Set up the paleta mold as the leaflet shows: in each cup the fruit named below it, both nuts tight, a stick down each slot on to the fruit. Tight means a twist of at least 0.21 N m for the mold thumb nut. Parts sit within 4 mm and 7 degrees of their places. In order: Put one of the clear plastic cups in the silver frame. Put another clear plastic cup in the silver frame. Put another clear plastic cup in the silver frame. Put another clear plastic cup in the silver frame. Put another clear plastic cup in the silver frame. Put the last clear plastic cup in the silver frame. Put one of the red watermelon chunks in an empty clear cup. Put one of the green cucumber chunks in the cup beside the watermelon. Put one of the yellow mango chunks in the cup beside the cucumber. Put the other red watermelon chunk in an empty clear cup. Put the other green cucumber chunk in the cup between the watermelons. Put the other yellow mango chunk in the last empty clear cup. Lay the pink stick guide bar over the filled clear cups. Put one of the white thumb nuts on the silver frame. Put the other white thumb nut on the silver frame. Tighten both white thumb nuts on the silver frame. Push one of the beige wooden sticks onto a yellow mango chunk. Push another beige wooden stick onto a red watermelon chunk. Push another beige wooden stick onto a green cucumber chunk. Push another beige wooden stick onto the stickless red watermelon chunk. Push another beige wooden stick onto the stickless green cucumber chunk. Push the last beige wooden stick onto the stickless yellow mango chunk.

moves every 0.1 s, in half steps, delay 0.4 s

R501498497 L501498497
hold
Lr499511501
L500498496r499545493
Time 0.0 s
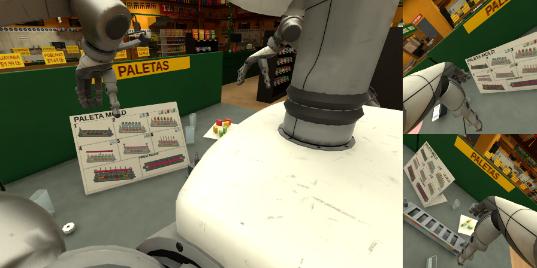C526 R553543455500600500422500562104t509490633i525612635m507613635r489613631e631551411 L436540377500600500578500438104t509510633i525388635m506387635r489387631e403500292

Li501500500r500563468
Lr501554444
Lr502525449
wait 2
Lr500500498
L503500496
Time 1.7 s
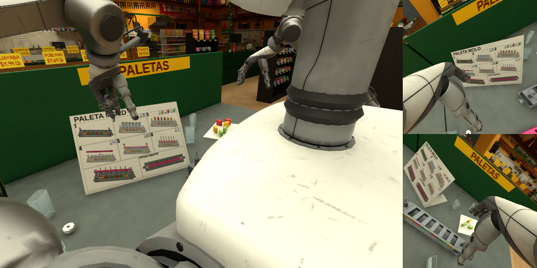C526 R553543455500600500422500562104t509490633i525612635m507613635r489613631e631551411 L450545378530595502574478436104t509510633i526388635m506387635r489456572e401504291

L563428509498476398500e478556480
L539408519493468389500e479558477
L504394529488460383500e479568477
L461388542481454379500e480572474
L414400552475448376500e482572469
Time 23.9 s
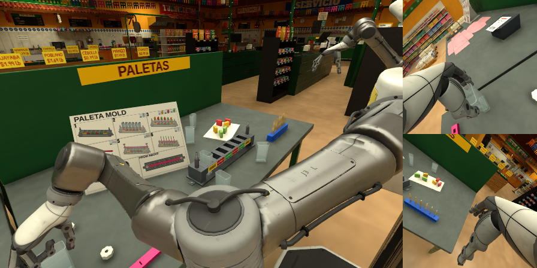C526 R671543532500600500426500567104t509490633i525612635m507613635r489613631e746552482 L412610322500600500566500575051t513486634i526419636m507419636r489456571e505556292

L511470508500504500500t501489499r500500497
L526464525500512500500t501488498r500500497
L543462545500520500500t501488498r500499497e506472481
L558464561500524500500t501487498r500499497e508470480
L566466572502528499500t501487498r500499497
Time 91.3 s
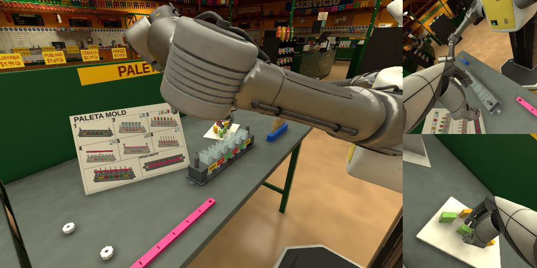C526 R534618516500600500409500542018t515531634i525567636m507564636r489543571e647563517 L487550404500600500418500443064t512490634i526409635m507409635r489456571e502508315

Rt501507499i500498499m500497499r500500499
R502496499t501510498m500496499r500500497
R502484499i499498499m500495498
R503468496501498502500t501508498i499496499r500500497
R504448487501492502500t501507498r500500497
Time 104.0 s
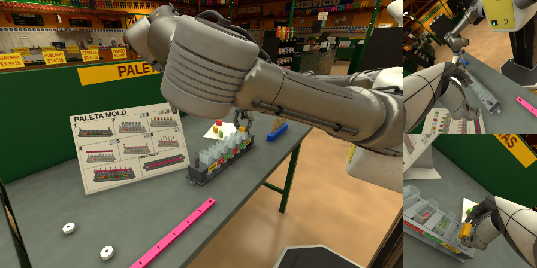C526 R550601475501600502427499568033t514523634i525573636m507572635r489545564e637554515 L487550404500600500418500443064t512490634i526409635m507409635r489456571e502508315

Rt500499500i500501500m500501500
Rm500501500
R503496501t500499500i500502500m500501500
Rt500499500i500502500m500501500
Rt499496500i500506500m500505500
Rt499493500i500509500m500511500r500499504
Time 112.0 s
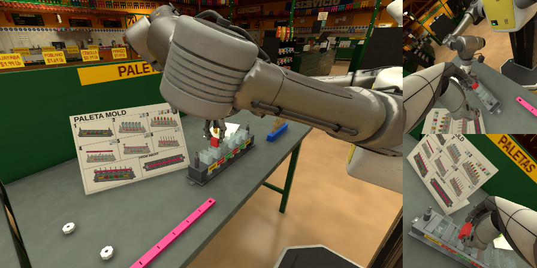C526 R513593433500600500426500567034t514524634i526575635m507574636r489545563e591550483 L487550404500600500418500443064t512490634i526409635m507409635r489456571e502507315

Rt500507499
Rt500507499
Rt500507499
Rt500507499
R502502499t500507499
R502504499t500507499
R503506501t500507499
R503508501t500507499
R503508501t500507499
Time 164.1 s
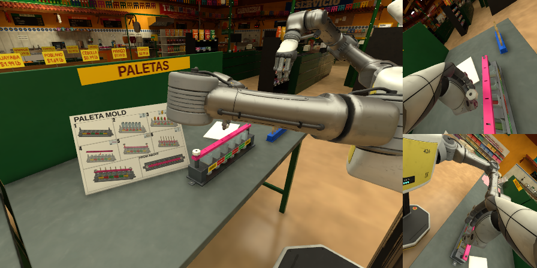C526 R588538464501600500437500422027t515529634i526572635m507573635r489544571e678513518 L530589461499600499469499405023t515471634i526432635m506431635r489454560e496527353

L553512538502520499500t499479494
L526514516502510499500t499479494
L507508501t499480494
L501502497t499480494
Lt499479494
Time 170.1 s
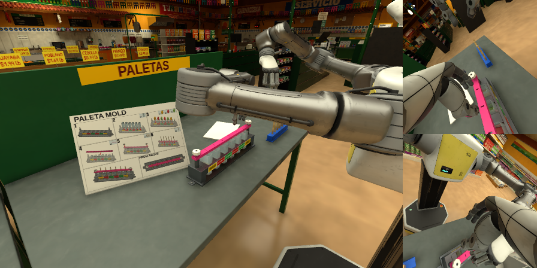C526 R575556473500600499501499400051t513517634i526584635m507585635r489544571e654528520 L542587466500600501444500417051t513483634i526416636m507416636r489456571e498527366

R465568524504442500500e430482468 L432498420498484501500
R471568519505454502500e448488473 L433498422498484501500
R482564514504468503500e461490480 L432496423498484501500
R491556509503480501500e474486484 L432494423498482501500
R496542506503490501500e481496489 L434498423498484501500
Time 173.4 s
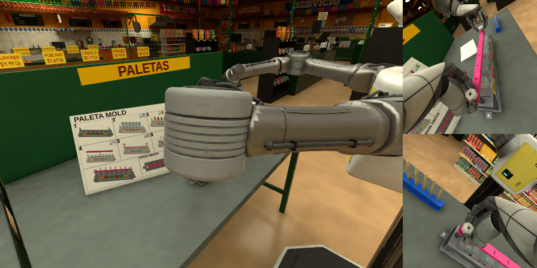C526 R559596485500600500578500437029t515529635i526574635m507574635r489544571e620530509 L494597412500600500480500402032t514475634i526427636m506426636r489456571e502524304

R503500501500566500500t502520495i499491498m500494497r500500497 L502500499498566501500t501491498i499509498m500506498r500500498
R504500500500584500500t502524493i499489497m499491496 L503498501499588498500t501485496i498512497m500510497r500500497
R504498500498592501500t502522493r500500497 L504498500499598498500t501483495i498512496m500510496r500500497e472536586
R504498500498596501500t502522493r500500497 L504498500499600498500t501481494i498512496m500511496r500500497
R506498499499596503500t502522493i498489497m500492497r500500497 L502498499498600501500t501480494r500500497e480526602
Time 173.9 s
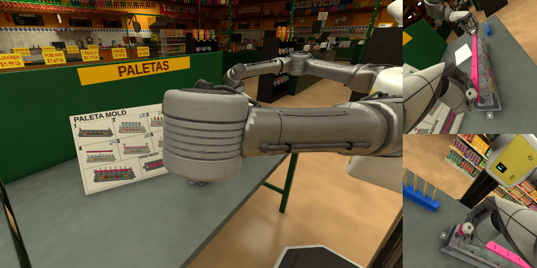C526 R559597485500600500565501424025t515530634i525572636m507571636r489544571e624530511 L494597412500600500463500407026t515471634i526429636m506429635r489456571e500525307

R505498497499596503500t502521493r500500497 L502498499498600501500t501480494r500500497
R505498497499596503500t502522493r500501497e575464511 L502496499496600502500t501480494r500499497
R504498498499594503500t502522493r500501497 L502498499496598502500t501480494r500499497
R504498498499582503500t502522493r500501497e546448497 L502498499496588502500t501480494r500499497e502504580
R504498498499572503500t502522493r500501497 L502496499496576502500t501480494i498511497r500499497e505476567
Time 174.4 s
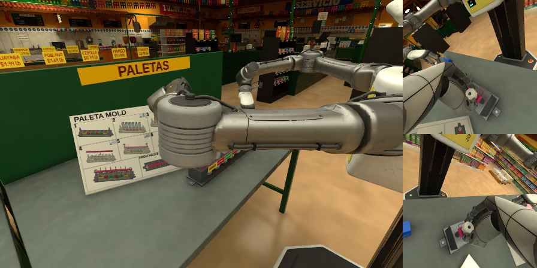C526 R559597485501600501486501401022t515532634i526571635m506569634r489544566e643528518 L494597413500600501404500471023t515470634i526431635m507430635r489456567e495533327

R503500496499566503500t502521493 L502498499498572501500t501479493e508454563
R503498496499564503500t502521493r500501499 L500498500499584503500t501479493r500499498e514432563
R502498495500558504500t502522493r500501499 L500496500499592503500t501479493m500509496e517430561
R502498495500534504500t502522493 L502496499497582504500t501480494e514456540
R500498496501512502500t502522493m500493497 L502496499499564503500t501480494e509474527
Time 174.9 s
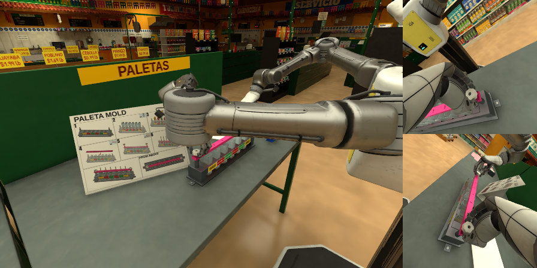C526 R559597485502600501418502442022t516532634i526571635m507569634r489545562e658514518 L494597413501600501415500553023t515470634i526432635m507431635r489455562e494534347

Rt501521493 L501496497501536502500t501480494
Rt501519494i498490497m500494498 Lt501480494m499510496
Rt501522493i498489496m500493497 Lt501480494
Rt501522493i498489497 Lt501480494
Rt501522493 Lt501480494
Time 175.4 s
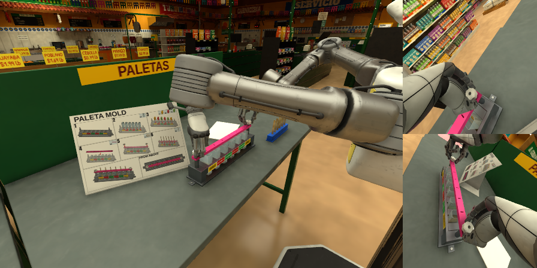C526 R560597485500600500402500479022t515532634i526571635m506569635r489546560e663516519 L494597413501600500473500596023t515470634i526431636m507430635r489454560e497520357

Rt501522493e485474492 Lt501480494
Rt501522493e476444483 Lt501480494
Rt501522493e469436478 Lt501480494
Rt501522493m500494498e468438476 Lt501480494
Rt501522493e465444475 Lt501480494
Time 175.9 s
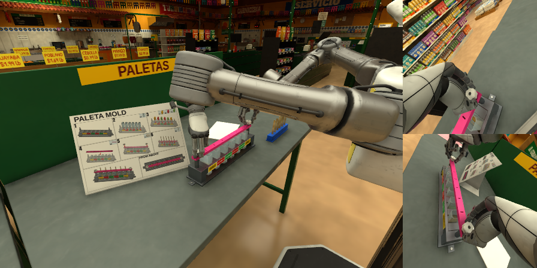C526 R560597485500600500402500479022t515531634i525570635m507569634r489546560e663516519 L494597413501600500478500598023t515470634i526431636m506431635r489454560e497519357

Rt501522493e468452476 Lt501480494
Rt501522493e468460476 Lt500480494
Rt501522493e471466479 Lt500480494
Rt501522493e473474482 Lt500480494
Rt501522493e475480486 Lt500480494
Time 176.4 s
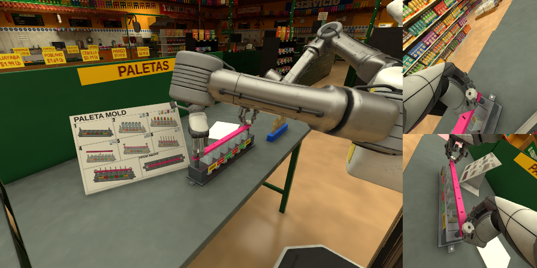C526 R560597485500600500402500479022t515531634i525570635m507569635r489546560e657501514 L494597413501600500478500598023t515470634i526431636m506431635r489454560e497519357

Rt501522493e478486488 Lt500480494
Rt501522493e482490491 Lt500480494
Rt501522493e483494493 Lt500480494
Rt501522493e484496495 Lt500480494
Rt501522493 Lt500480494
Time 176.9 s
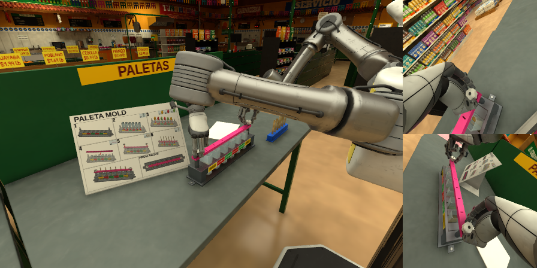C526 R560597485500600500402500479022t515531634i525570635m507569635r489546560e651492509 L494597413501600500478500598023t515470634i526431636m506431635r489454560e498519357

Rt501522493 Lt500480494
Rt501522493 Lt500480494
Rt500519494i499491497m500495498 Lt500483495i498510497m500508497
R500496496500498500500t500508498i500496499m500498499 L502494499500498500500t500493498i499504499m500503499
R500494496500494500500t500499500i500501500m500501500e494512501 L502494499500496500500t500501500i500499500m500499500
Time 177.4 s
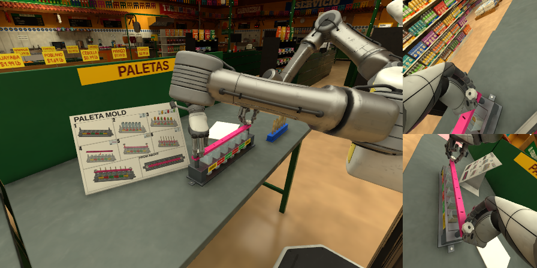C526 R560597485500600500402500479022t515531634i525570635m507569635r489546560e649490507 L494597413501600500478500598023t515470634i526431636m506431635r489454560e497519357

R500494496501492502500e498518505 L502494499501492502500
R503494496501488502500m500501500e494504501 L502492499499486503500i500499500
R501496497500468500500t500501500i500501500m500501500e503544523 L502494499501468502500t500501500m500499500
R502500499500446500500t500499500i500503500m500502500 L499498498501448502500t500502500i500498500m500498500
R510510511504418494500t500502498i500506500m500506500r500499502 L499500498500422500500t499506500i499493500m500494500r500501502e497504490
R507506514504402494500t500500498i500508500m500508500r500499506 L499500498500398500500t499507500i499490499m500492500r500501506
R500498500499394498500i500505500r500499507 L501500497500388500500t499505500i499493499r500502508e494498458
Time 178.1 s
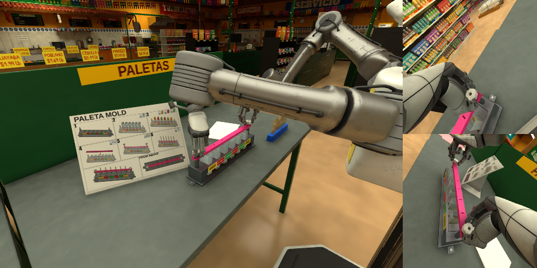C526 R559596485500600500404500473027t515528635i525571635m507570635r489546560e650490507 L494597413500600500472500596027t515472634i526429636m506429635r489454560e498519357

R498496496497392499500t499497500m500504500r500499506 L499500494502386499500t500501500r500502507
R500496496497392499500r500499505e406538483 L500498496502384499500m501499500r500501505e499490422
R500496496499392498500r500499504 L502498495502384499500
R500496496499392498500r500499503 L503496496503384501500i500501500r500500502e508480409
R500498496499392498500 L503498496503384501500e516470409
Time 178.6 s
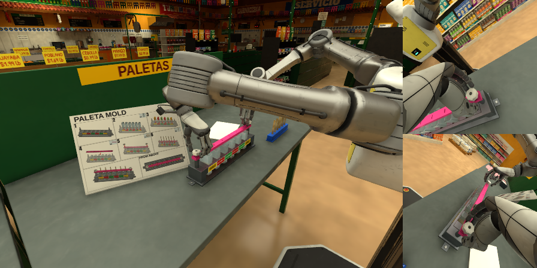C526 R560597485500600501448501415039t514523634i525579635m507578635r489545565e647509515 L494597413499600499412500548042t514479634i525420635m506421635r489455565e497518351

R501498497502394499500 L501498497503388501500
R501498497502396499500 L501498497503390501500e526456433
R499496498501420497500e437492456 L506496499504416500500
R501498497501454497500 L509494500505452502500
R501500497500472500500 L505498502504474503500
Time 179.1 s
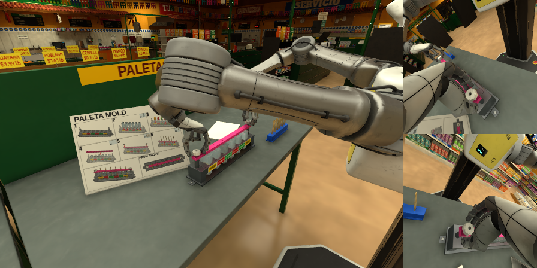C526 R560597485499600500546500411042t514522634i525579635m507579635r489544571e624516508 L494597413499600498417498444041t514478634i525420635m507420635r489456571e498512327

R502498499500478500500e481494485 L503498501501478502500e508476507
R502498499500480500500 L504498498501478502500
R502498499500480500500 L504498498501478502500
R504498498500478500500 L504498500500478500500
R504498498502478499500 L503498501501478502500e511466526
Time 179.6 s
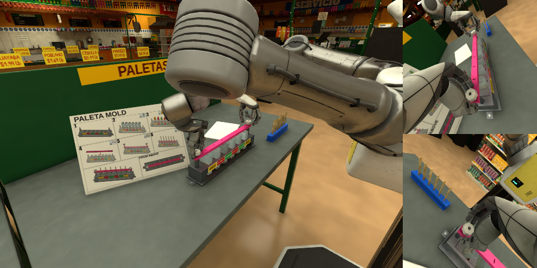C526 R560597485500600500589500455042t514522634i525579635m507579635r489543571e612514500 L494597413500600500469500405041t514478634i525421635m507420635r489456571e504502316

R502498499500480500500 L503498501499478503500e511468526
R502498499500480500500 L504496500500478500500
R504498500500468500500 L509500500500468500500e486548460
R504498498501452502500 L508502498500450500500e475590434
R501498497501444502500 L498498496503438501500e480582447
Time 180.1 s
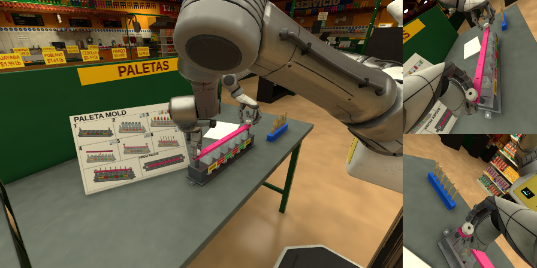C526 R559597485500600500597500474042t514522634i525579635m507579635r489543571e609512497 L494597412500600500490500400041t514478634i525421635m507420635r489456571e507493320

R502498499502438499500 L499494498504432503500
R503500501502422499500 L503496501501414502500
R504498503500404500500 L502496504501394502500e478516549
R504498500500396500500 L502498504501386502500
R504496500502392499500 L504496503499384503500e478492612
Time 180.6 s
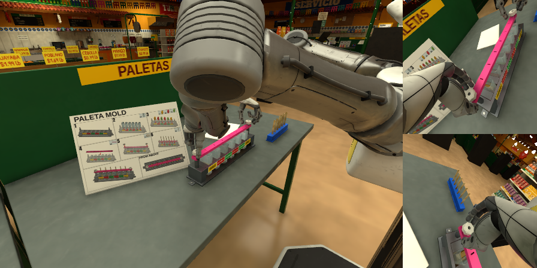C526 R559596485499600500599501510042t514522634i525579635m507579635r489543571e607508494 L494597412501600499528499404041t514478634i525421635m507420635r489456571e505504311

R503496501503394501500 L503498501499386503500
R502496499501394502500 L503498501496386502500e494486631
R504496498500392500500 L504498500496384500500e508472631
R504498500500392500500 L504496500494388501500
R504498500498394501500 L504496500494406501500
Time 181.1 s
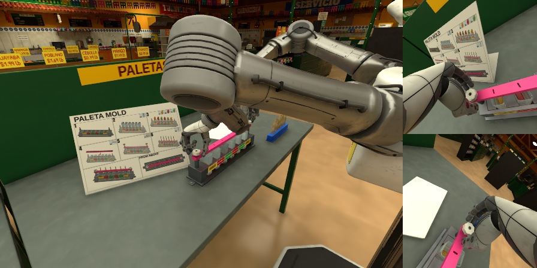C526 R559597485500600500554500584042t514522634i525579635m507579635r489543571e610499492 L494597413501600501595499469041t514478634i525421635m507420635r489456571e500508324

R504498498498398501500 L504498500496430500500e508500561
R504498498499412503500 L505498497497460499500
R504496498499432503500e559502528
R504496498499462503500
hold
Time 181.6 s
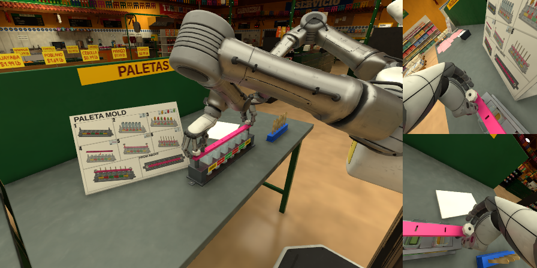C526 R559597485501600500456500590042t514522634i525579635m507579635r489543571e626491499 L494597413500600502576499565041t514478634i525421635m507420635r489456571e501504352

hold
hold
hold
hold
hold
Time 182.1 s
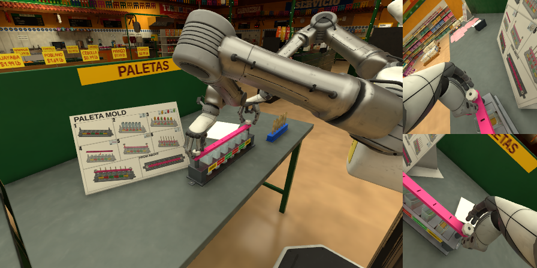C526 R560596485500600501417499556042t514522634i525579635m507579635r489543571e639491505 L494597413500600501564500577041t514478634i525421635m507420635r489456571e502503356

R501500497 L501498497
hold
hold
hold
R502498499500502500500t500503500i500496500m500497500 L502498499500502500500t500497500i500502500m500504500
R502500499500504500500t501506500i500495500m500494500 L502500499500504500500t501494500i500506500m500505500
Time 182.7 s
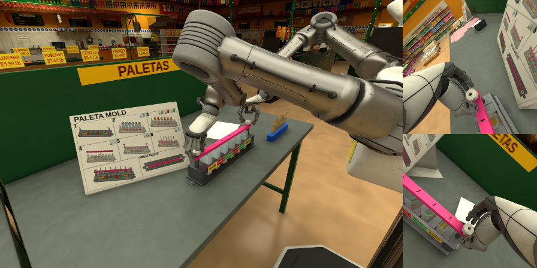C526 R559597485500600500417500556042t514522634i525579635m507579635r489543571e639491505 L494597412500600500564500577041t514478634i525421635m507420635r489456571e502503356

R502500499500506500500t501509501i500495500m500491501 L501500497500506500500t501496500i500509500m500505500
R504498498500506500500t501504500i500495500m500496500 L501498497500506500500t501496500i500504500m500506500
R504498498500508500500t501503500i500495500m500496500 L502498499500508500500t500501500i500504500m500505500
R502498499500516500500t500503498i500498499m500499499 L502498499500516500500t500497499i500499500m500501499
R500498500500536500500t501510498i499497499m500496499r500500497 L502498499500536500500t501491498i500503499m499502498r500500498
R501498497500556500500t500508498e448502477 L501500497500558500500t502482496i499507498m499507497r500500497
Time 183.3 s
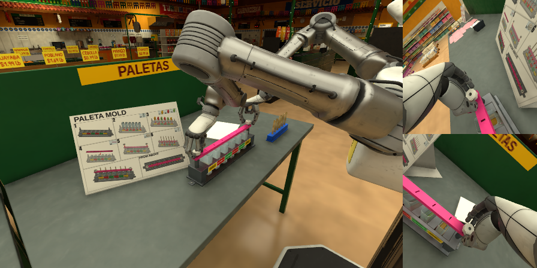C526 R559597485500600500419500559031t515527634i525575635m507574635r489543571e638492505 L494597412500600500566500575032t515474634i525426635m507425635r489456571e502504355

R500498496500580500500t501510498i500497499m500497499r500500497 L500500496501582502500t502479495i499510498m499509497r500500497
R498498496502600499500t501512497i500496499m500497498r500500497 L500498496503604501500t501481495i499509498r500500497e493508411
R498498496502608499500t501514497i500495499m500495498r500500497 L500500496502614499500t501481495i499509498m500507498r500500497
R498498496502608499500t501516496i499494499r500500497e424528465 L501500497502616499500t501480494i499509497r500500497
R497498499499608498500t501517495i499493498m500493498r500501497 L501500497502616499500t501480494r500499497
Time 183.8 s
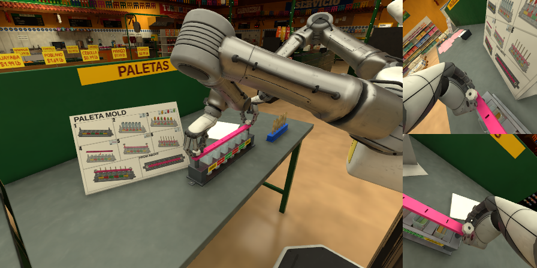C526 R560597485500600499438500578025t515529634i525571635m507570635r489544569e632491502 L494597413500600499584500554024t515470633i525430635m506430634r489456569e501504350

R498500501499608498500t501517494i499492497m499493497r500501497 L501500497502616499500t501481495r500499497e519510392
R501500502500608500500t501518495i499489497m499490497r500501497 L501500497502616499500t501482495i499509498r500499497
R501498502500602500500t501517495 L501500497502608499500t501482495r500499497
R501498502500572500500t501518495r500501498 L501500497504576498500t501483495
R501498502500540500500t501518495e490516498 L502500499504540498500t500485496m500507498r500499499e506480504
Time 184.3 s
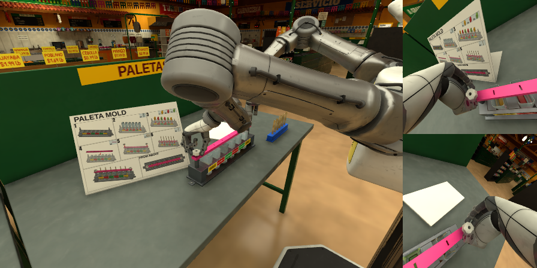C526 R560597484500600500531500595023t515531634i526571635m507570635r489544564e613497494 L494597412500600499589499455022t515469634i525430635m506431634r489456565e501507322

R500498500500524500500t501516496i498491498m500493497r500502499 L502500499502524499500t500486496i499508498m500506498r500499499
R500498500500520500500t501514496i498492498 L502500499500522500500t500487496
R503498501498520501500t500512497i499493498m500494498 L502500499500522500500t500488497m500505498
R503500501499520503500t500511497m500494498 L502500499500520500500t500488497
R502500499501520502500t500510497m500495498 L504500498500520500500t500488497i498507498
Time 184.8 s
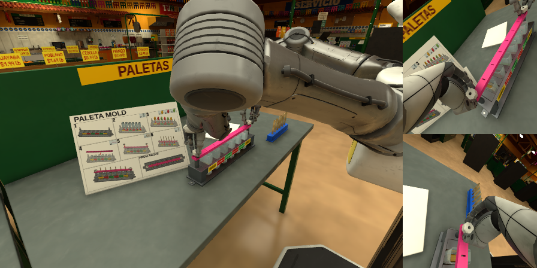C526 R559597484500600500588500547023t515531634i526570635m506569635r489545561e607506493 L494597412500600500529500404022t515469634i526430635m506431635r489455561e505504310

R502498499500520500500t500510497 L504500498497522499500t500488497
R503498501500520500500t500509498i499494499 L502500499497522499500t500488497i499508498e510450555
R503500501498520501500t500510497 L497500499499520503500t500486496m500506498e504476538
R502498499500522500500t500513497i499493498m500494498 L500502500499522503500t500486496i499509497
R500498500500530500500t500513497 L502502499498530501500t500486496
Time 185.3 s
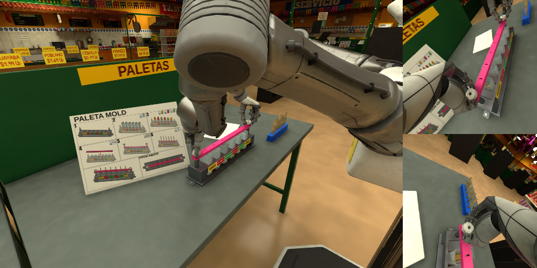C526 R559597484500600501596500529023t515531634i526571635m506570635r489547560e607508494 L494597412500600501509501400023t515469634i526429635m506430635r489454560e507497314

R500500500500536500500t500513497 L504500498497538499500t500487496
R502500499500538500500t500512497 L503500496499542498500t500485496
R503498501499538503500t500511497 L504500498499542498500t500483495i498511497m500507498
R503498501499538503500t500510498m500495499 L504498498497540499500t500483495
R503500501498554501500t500510498 L504500498498558501500t500483495i498512497m500508497
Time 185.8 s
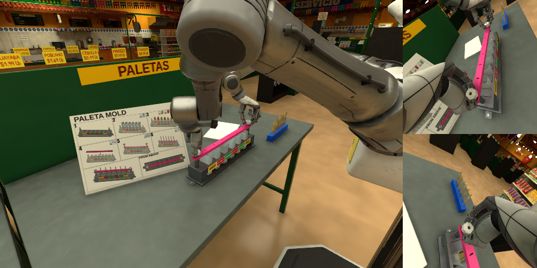C526 R559597484500600500600500508023t515530634i526570635m507569635r489547560e607511495 L494597412499600500486500401022t515469634i526430635m506431634r489454560e506496318

R503500501498580501500t500510497e527520527 L504500498500588500500t500483495
R503500501500598500500t500510498i498494499 L504500498499606498500t499484495
R504500500500606500500t500509498i498495499m500496498 L504500498497612499500t499484495i499511497e475542600
R504498500499598503500t500508498 L504500498497614499500t499485496m500507498
R504498500499582503500t500508498i499495499m500497499 L504498498496616500500t499485496i499510497e490528608
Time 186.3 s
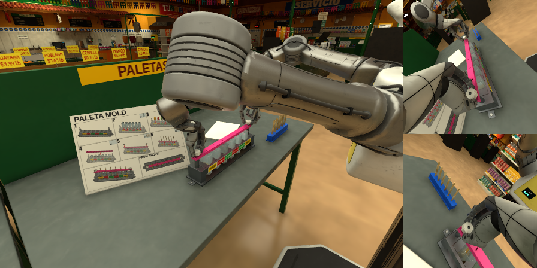C526 R559597484500600500594500467023t515530634i526570635m507569635r489547560e611515499 L494597412499600500445500416022t516468633i525429635m506430635r489454560e501509317

R504498498498554501500t500508498 L503498496496616502500t499485495m501506498
R504498498498524501500t500508498 L502500495496616502500t499485496i499508498m501505498e505506594
R503498496499506503500t500509498 L500498496496616502500t499486496i499507498m501504498e509498580
Rt500508498 L500498496496616502500t499485496e509500563
Rt500508498 L500498496497604504500t499485496
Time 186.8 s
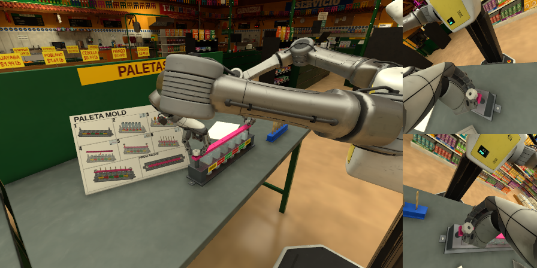C526 R559597485501600501534501406024t515530634i525570635m507569635r489547560e626516509 L494597413500600501400500506022t515470634i525430635m506431635r489454560e496519340

Rt500508498 L498498496497582504500t499485496m500503499
Rt500508498i500496499r500499501 L498498496499554503500t499485496
Rt500508498m500498499 L500498496499524503500t499485496
Rt500509498 Lt499485496e503494510
Rt500509498 Lt499485496
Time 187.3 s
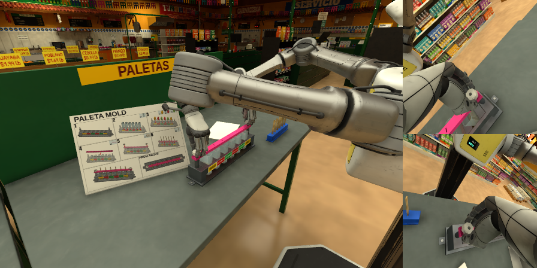C526 R559597485500600500524500403024t515530634i525570635m507569635r489547560e629517511 L494597413501600501457500590023t515470634i525431635m507432634r489454560e497519356

Rt500509498m500497499 Lt499485496
Rt500510498i499496499r500501499 Lt499485496
R502498499t500505499i499498499m500499499 Lt499492498i500503499m500502499
R502498499500496500500t500501500i501500500m500501500r500499500 L499496498500496500500t500499500i500500501m500501500
R502498499500492500500t500499500i500501500r500499501 L499496498500492500500t500501500i500499500m500499500
